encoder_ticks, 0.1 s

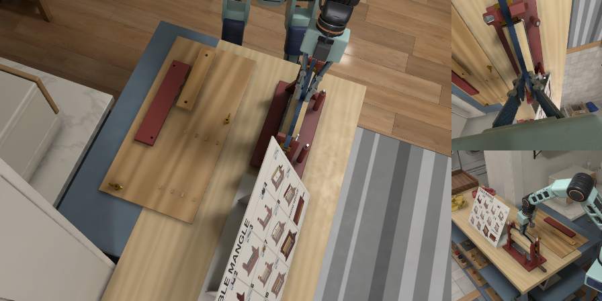R joints -50 31 -49 108 26 34 4, 571 65 202, 33 -10 -94, 26 97 -1, 11. Torso joints 436. Base. Camera 1169 -136 1108, -42 2 -91, -8 100 5
1479,2404,1492,3277,2348,2433,2095,11,436,0,0,2048

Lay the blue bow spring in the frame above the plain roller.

1482,2405,1495,3278,2350,2431,2093,0,436,0,0,2048
